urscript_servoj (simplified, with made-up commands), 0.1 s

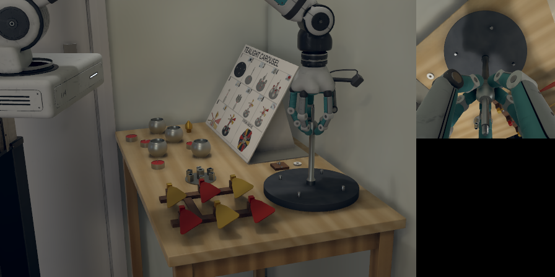R joints -16 51 77 0 52 170, 680 177 947, 0 0 -100, -90 -44 0, 20, tips 0 -19 146, 18 -6 146, 10 14 147, -10 14 146, -17 -5 147. Torso joints 758. Base. Camera 655 -1158 1357, -16 94 -31, 99 16 -3
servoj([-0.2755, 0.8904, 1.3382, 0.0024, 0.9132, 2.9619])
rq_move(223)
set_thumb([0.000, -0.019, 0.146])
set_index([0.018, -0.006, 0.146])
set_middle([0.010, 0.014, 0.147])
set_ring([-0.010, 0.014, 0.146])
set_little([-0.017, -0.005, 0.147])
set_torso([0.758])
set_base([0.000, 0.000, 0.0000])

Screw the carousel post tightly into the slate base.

servoj([-0.2761, 0.8932, 1.3339, 0.0017, 0.9158, 2.9404])
rq_move(222)
set_index([0.018, -0.005, 0.146])
set_middle([0.011, 0.015, 0.147])
set_ring([-0.010, 0.015, 0.146])
set_little([-0.018, -0.005, 0.147])
